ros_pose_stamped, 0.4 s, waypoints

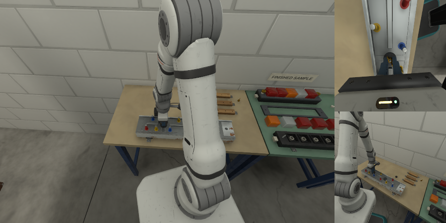R 430 31 86, -1 0 -100, -97 26 1, 12. Base. Head -15 52. Camera -3 130 747, 60 -17 -78, -27 -96 0
pose: {position: {x: 0.4304, y: 0.0312, z: 0.0858}, orientation: {x: 0.609, y: -0.793, z: -0.001, w: 0.003}}
gripper: {position: 0.0122}
base: {forward: 0.0000, left: 0.0000, turn_left: 0.000}
head: {pan: -0.269, tilt: 0.901}

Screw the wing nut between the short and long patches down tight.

pose: {position: {x: 0.4307, y: 0.0313, z: 0.0866}, orientation: {x: 0.568, y: -0.823, z: -0.001, w: 0.002}}
gripper: {position: 0.0000}
base: {forward: 0.0001, left: 0.0000, turn_left: -0.001}
head: {pan: -0.268, tilt: 0.901}
